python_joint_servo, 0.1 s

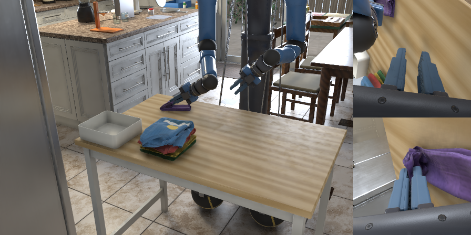R joints -26 -4 84 -56 -99 18, 394 -264 823, 13 -84 -52, -8 52 -85, 7. L joints -7 -22 122 41 -81 24, 338 37 909, 20 -68 -71, -20 68 -71, 22. Torso joints 734. Base. Camera 1888 572 1505, -80 -44 -41, -47 88 -3
right.servo_j([-0.455, -0.071, 1.462, -0.969, -1.727, 0.316])
right.gripper.move(0.007)
left.servo_j([-0.128, -0.392, 2.136, 0.715, -1.412, 0.420])
left.gripper.move(0.022)
torso.move(0.734)
base.move(0.000, 0.000, 0.000)

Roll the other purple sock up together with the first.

right.servo_j([-0.485, -0.077, 1.439, -0.990, -1.714, 0.334])
